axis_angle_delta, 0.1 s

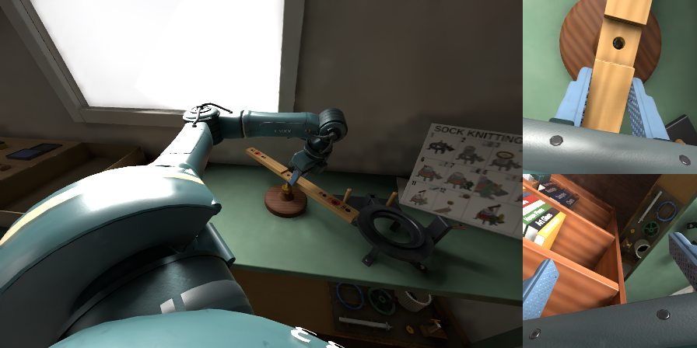R 399 -257 405, 0 0 -100, 0 100 0, 110. L 446 347 136, -1 33 -94, 100 0 -1, 36. Base. Head 52 36. Camera 83 69 479, 49 64 -59, 79 -61 0

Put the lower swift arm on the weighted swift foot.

right position: 0.0 0.0 0.0
left position: 0.0 0.2 -0.3; rotation: 0.96 -0.19 -0.20 0.2; gripper: 0.1
